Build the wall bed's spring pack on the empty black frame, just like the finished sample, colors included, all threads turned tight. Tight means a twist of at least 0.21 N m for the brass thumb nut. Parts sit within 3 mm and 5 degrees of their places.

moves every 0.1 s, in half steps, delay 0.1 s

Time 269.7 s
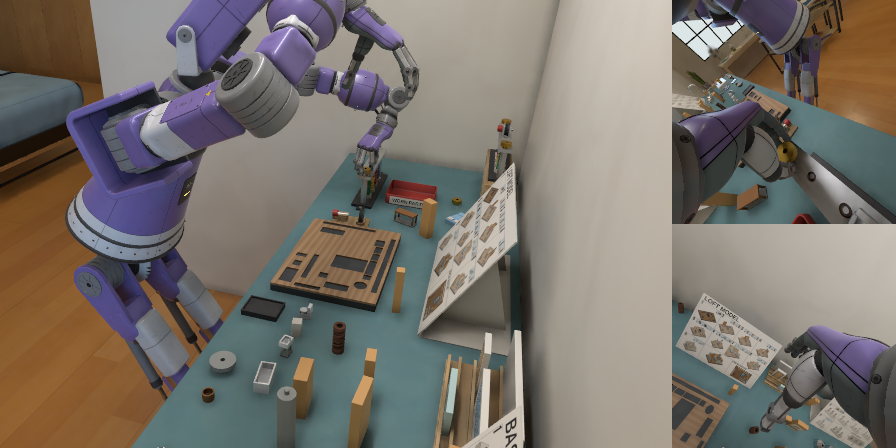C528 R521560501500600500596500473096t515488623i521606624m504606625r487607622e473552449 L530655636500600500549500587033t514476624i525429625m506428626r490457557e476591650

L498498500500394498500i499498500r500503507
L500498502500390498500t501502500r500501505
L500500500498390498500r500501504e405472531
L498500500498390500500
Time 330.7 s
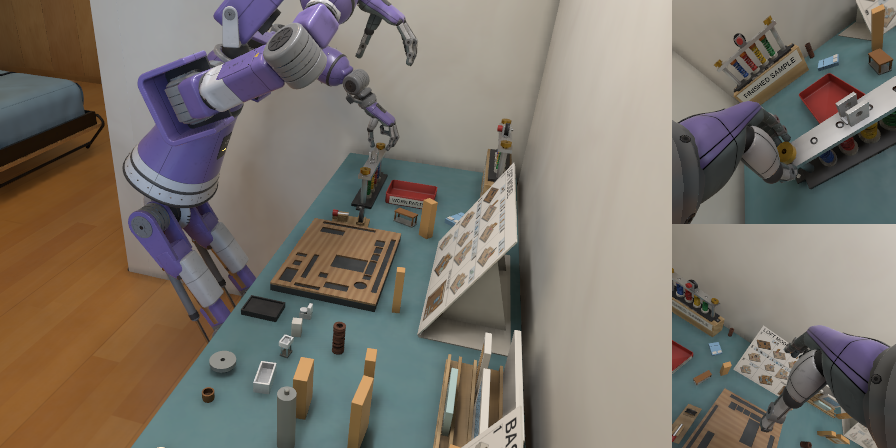C528 R530560572500600500596500474096t515488623i521606624m504606625r487607622e482552520 L545655692499600500401499514038t515479624i524427626m506427625r490459565e459584729

L504498502502404498500
L504498502502396500500
L502500500502394500500
L500502500502392500500
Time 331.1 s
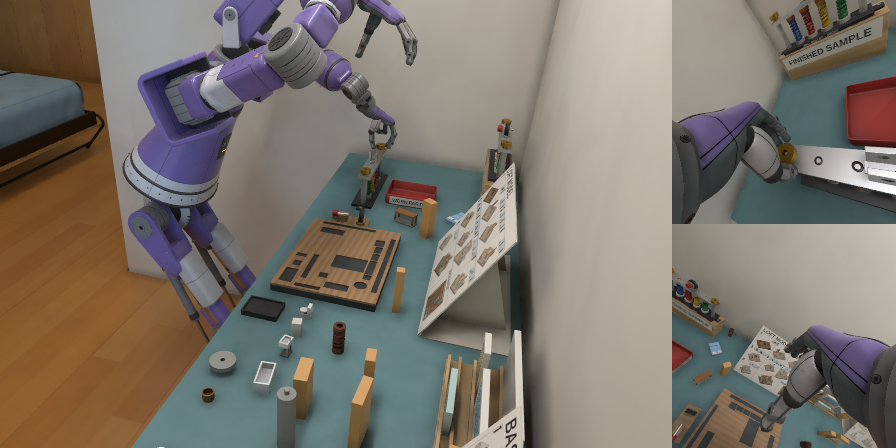C528 R530560572500600500596500474096t515488623i521606624m504606625r487607622e482552520 L546655692500600499415499447038t515479624i524427626m506427625r490459565e471587726

L500500500502406502500
L500500500502426502500t500499500i500501500
L498500500502454502500t500495500i500506500m500505500
L498502500502484502500
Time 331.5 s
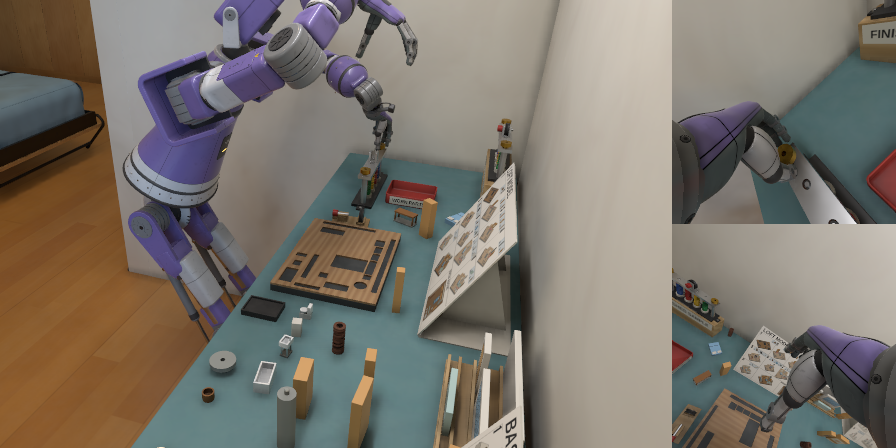C528 R530560572500600500596500474096t515488623i521606624m504606625r487607622e482552520 L546655692501600500463500407035t515478624i524428626m506428625r490459565e484590721

L500500500500502502500t500495500i500505500m500505500
L500500500500508502500t500496499i499502499m500501499
L500500500500520500500t501485496i499507498m500505498r500500498
L500502502500538500500t502475492i498511497m500510496r500500497
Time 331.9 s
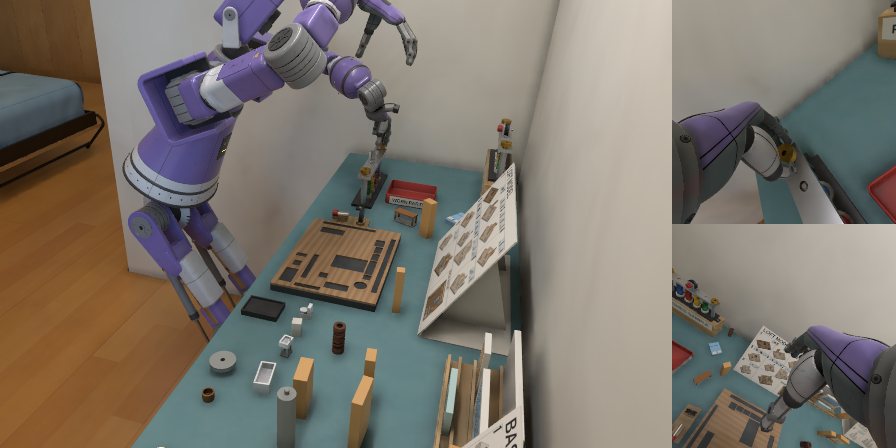C528 R530560572500600500596500474096t515488623i521606624m504606625r487607622e482552520 L546655691500600500460500408028t515475624i524434625m506432625r490459565e483590721

L498500504500562500500t503472490i499512496m500511496
L498500504500586500500t502474491r500500497
L500500504500602500500i499511497m499510497r500500497
L500500504500606500500t500477492i498510497m499509497e415482527
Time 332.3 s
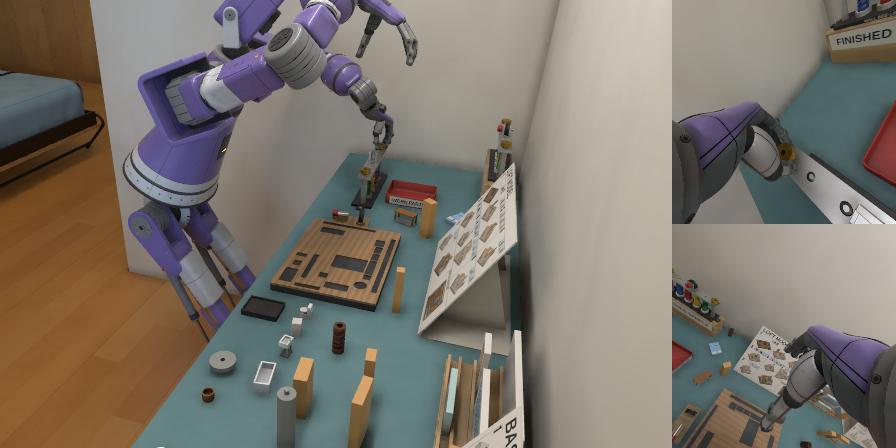C528 R530560572500600500596500474096t515488623i521606624m504606625r487607622e482552520 L545655691500600500421500439023t517473624i524436624m507434624r490459562e470587727

L500500504498602500500t500479494i498508498m499508498r500499497
L500500504498590500500t499483495i499507498m500506498
L500500504498586498500t498488497i499505499m500504499r500499497
L500500504498578498500t498491498i500503499m500502499
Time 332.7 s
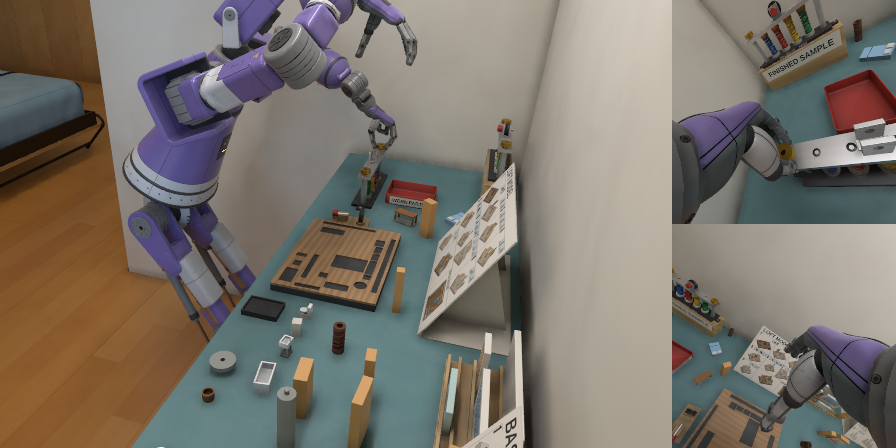C528 R530560572500600500596500474096t515488623i521606624m504606625r487607622e482552520 L545655691499600500400499504023t517473624i524435625m506434624r490458558e459584729

L502500504500572498500t498493499i500502500m500501500r500499498
L502502506500570498500
L502502504500572500500t498491498i499504499m500503499
L504500504498574500500t498492498
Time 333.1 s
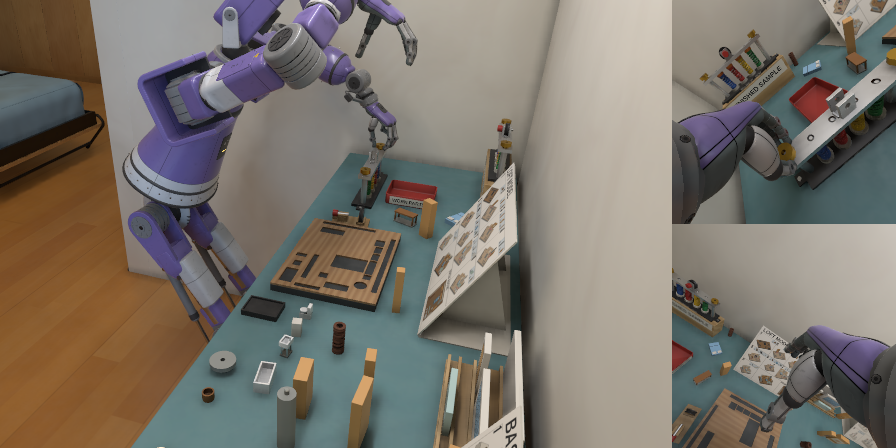C528 R529560572500600500596500474096t515488623i521606624m504606625r487607622e482552520 L545655692500600500416499554025t516473624i524434625m506433625r490457556e461583728

L504500502498580500500t498494498i499504499m500503499
L504500502498592498500m500502499
L504500502500604498500t497493498m500503499
L504500502500606500500t498490498i499506499m500505499
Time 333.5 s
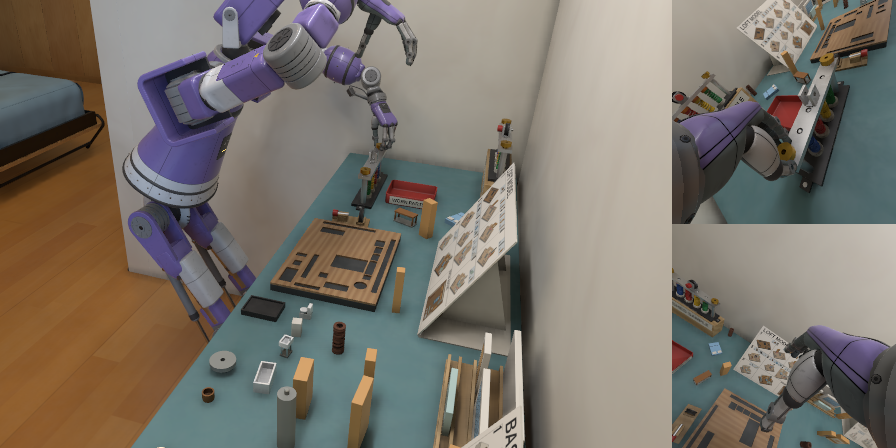C528 R529560572500600500596500474096t515488623i521606624m504606625r487607622e482552520 L545655692500600500462500593025t516473624i524434625m506433625r490457556e472587726

L504500500500606500500t498486497i499508498m500506498
L504500500500608500500i499509498m500507498e593514453
L504500500500608500500t498488497i499508498m500506498
L504500498500606500500t498491498i499505499m500504499
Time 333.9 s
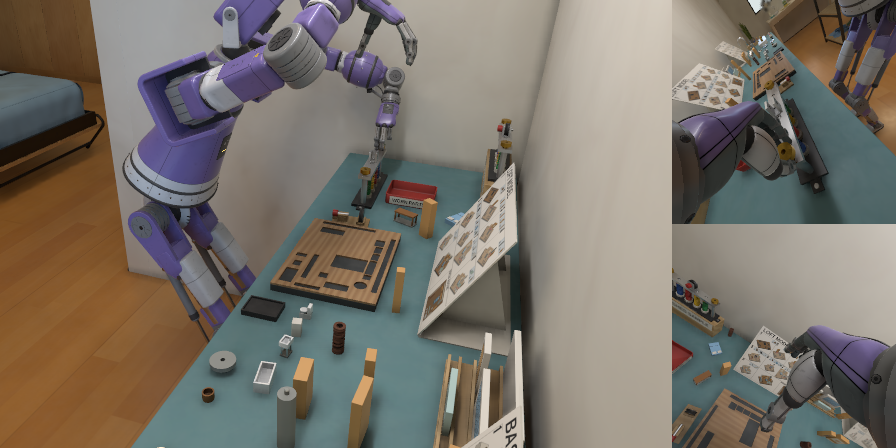C528 R529559572500600500596500474096t515488623i521606624m504606625r487607622e482552520 L545655692500600500538500593024t515472624i524434625m506433625r490457556e490591717

L504500498500602500500t498494499i499504499m500503499
L504500498500586500500t498496499i499503499m500502499
L502500498502562500500t498498499i499502499m500501499r500500501e529496475
L502500498502534500500t498499499r500501502
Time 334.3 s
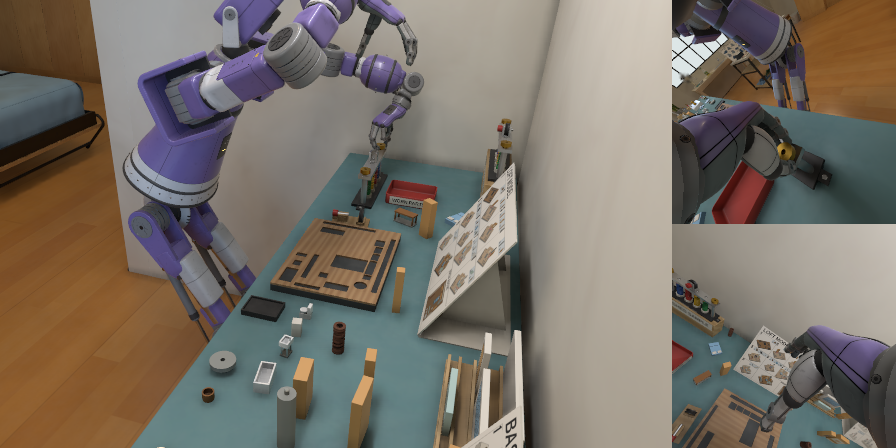C528 R530560572500600500596500474096t515488623i521606624m504606625r487607622e482552520 L545655692500600499586500550025t515473624i524434625m506432625r490457556e500592710

Li500501500m500501500r500501503
Lt499494499i499504499m500504499r500501503
Lt500488497i499507498m500506498r500500501
Lt501490498i499506499m500505499
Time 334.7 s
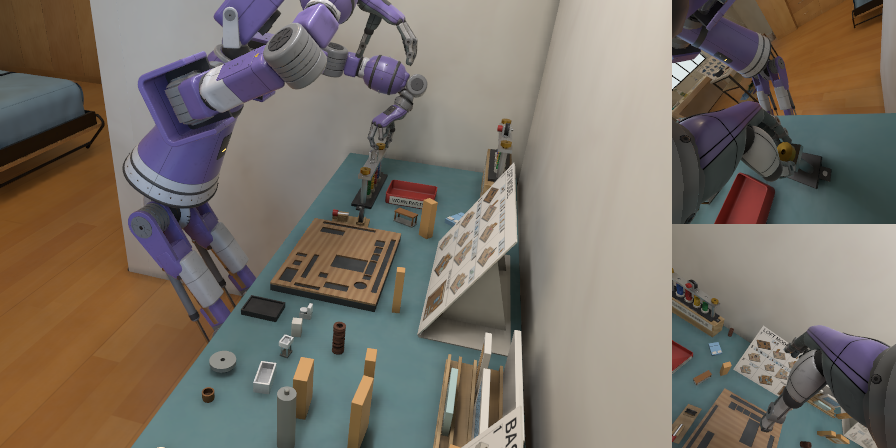C528 R530560572500600500596500474096t515488623i521606624m504606625r487607622e482552520 L545655692500600500591500542025t514473624i524434625m506432625r490458559e500592709

L500500498500498500500t500498500i500501500m500501500r500500499
L500500498500494500500t500502500i500499500m500499500
L500500500500492500500t500502500i500498500m500498500
L500500500500490500500t500503500i500497500m500497500
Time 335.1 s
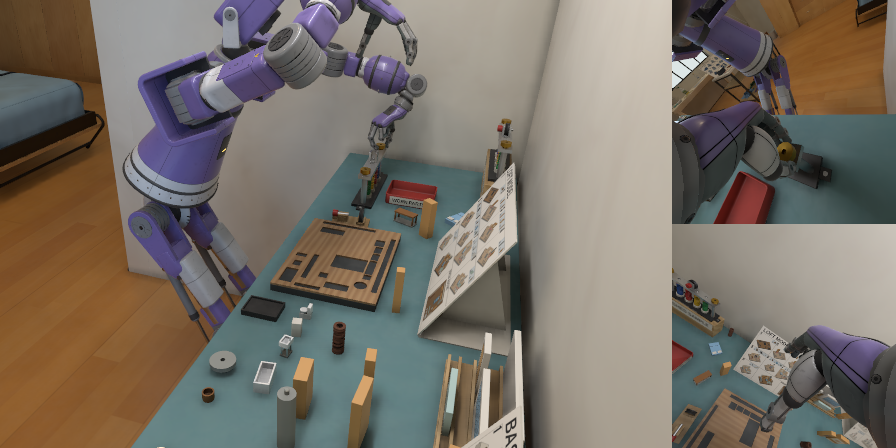C528 R530560572500600500596500474096t515488623i521606624m504606625r487607622e482552520 L545655692500600500589500545028t515475624i524432625m506431625r490458559e500592709

L500500500500474500500t500503500i500497500m500496500
L500500500500452500500t500504500i500496500
L500500500498424500500i500496500r500501504
L500500500498404500500m500499500r500501505
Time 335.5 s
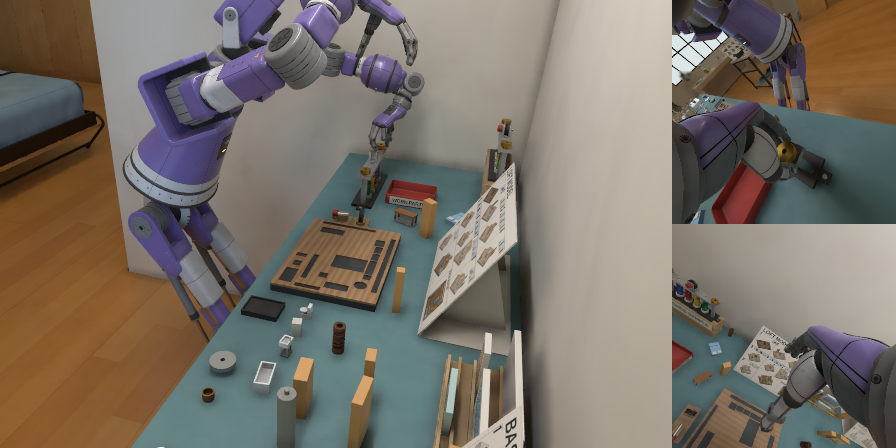C528 R530560572500600500596500474096t515488623i521606624m504606625r487607622e482552520 L546655691500600500569500572036t515478624i524428625m506428625r490459559e496592713

L500500502500396500500m500499500r500501506
L498500502500392500500
L498500500498394500500
L498500500498392498500r500500501
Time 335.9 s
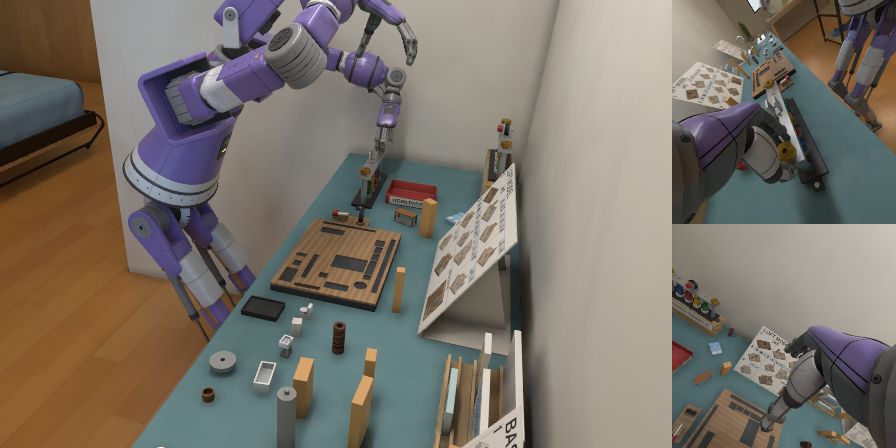C528 R530560572500600500596500474096t515488623i521606624m504606625r487607622e482552520 L545656692499600501491499600038t515479624i524427625m506427625r490460565e480589723

L500500500500392498500r500500501
L500498502500394498500e419480527
L500498500498406498500
L500500498498418498500
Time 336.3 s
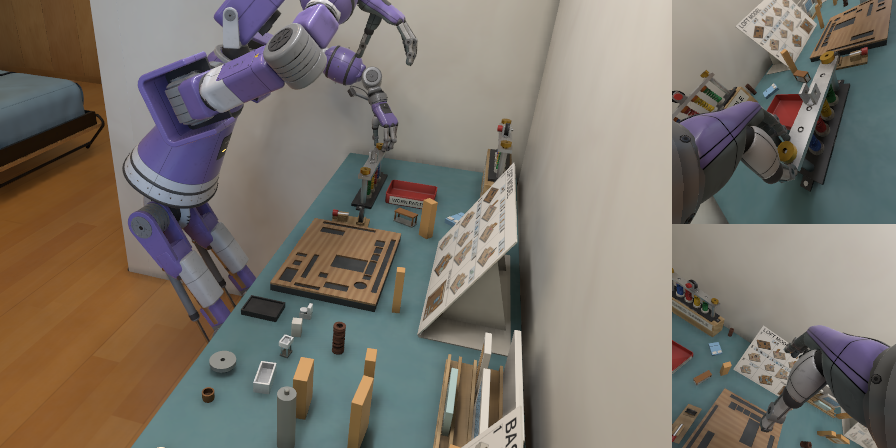C528 R530560572500600500596500474096t515488623i521606624m504606625r487607622e482553520 L546656692499600501433499574038t515479624i524427625m506427625r490460566e464585728

L498500498500426500500e466486507
L498500498500432500500
L500498498500432498500
L500502500500430500500
